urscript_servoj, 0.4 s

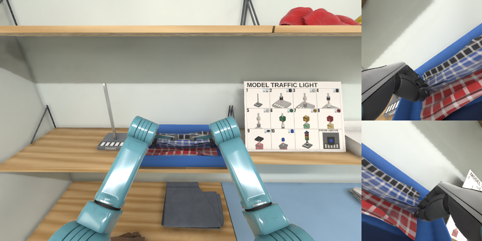R joints 51 -6 -16 77 164 75 -150, 667 -128 1212, 34 0 -94, 92 -22 33, 0, tips 14 36 126, 19 51 126, 5 51 126. L joints 52 -7 -18 76 164 75 -148, 668 110 1213, 34 0 -94, -92 -22 -33, 0, tips 15 -37 125, 23 -50 126, 4 -48 126. Torso joints 490. Base. Head 0 26. Camera 114 0 1579, 90 0 -43, 0 -100 0
servoj([0.8935, -0.1082, -0.2761, 1.3494, 2.8663, 1.3171, -2.6206]) # right
rq_move(255) # right
set_thumb([0.014, 0.036, 0.126]) # right
set_index([0.019, 0.051, 0.126]) # right
set_middle([0.005, 0.051, 0.126]) # right
servoj([0.9099, -0.1247, -0.3123, 1.3193, 2.8603, 1.3139, -2.5802]) # left
rq_move(255) # left
set_thumb([0.015, -0.037, 0.125]) # left
set_index([0.023, -0.050, 0.126]) # left
set_middle([0.004, -0.048, 0.126]) # left
set_torso([0.490])
set_base([0.000, 0.000, 0.0000])
set_head([0.0006, 0.4486])

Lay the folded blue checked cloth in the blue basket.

servoj([0.9007, -0.1300, -0.2421, 1.3260, 2.8589, 1.3358, -2.6526]) # right
set_thumb([0.017, 0.057, 0.119]) # right
set_index([0.020, 0.039, 0.121]) # right
set_middle([0.005, 0.045, 0.123]) # right
servoj([0.9233, -0.1292, -0.3092, 1.2940, 2.8693, 1.3376, -2.5914]) # left
set_thumb([0.017, -0.056, 0.118]) # left
set_index([0.020, -0.038, 0.121]) # left
set_middle([0.004, -0.042, 0.123]) # left
